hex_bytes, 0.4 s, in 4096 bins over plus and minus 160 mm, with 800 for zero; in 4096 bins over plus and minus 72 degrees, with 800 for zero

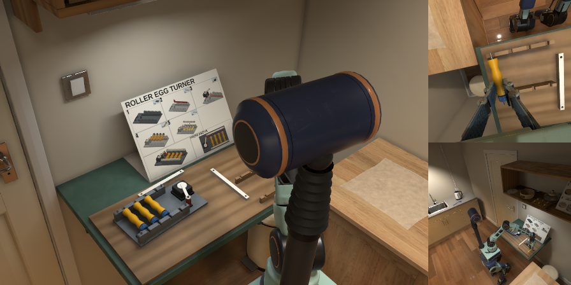R 243 947 1220, 1 100 0, -74 1 -67, 19. Camera 1030, 0 59 81, 100 -1 0

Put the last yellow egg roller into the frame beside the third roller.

73EAC47127FE801549EA9
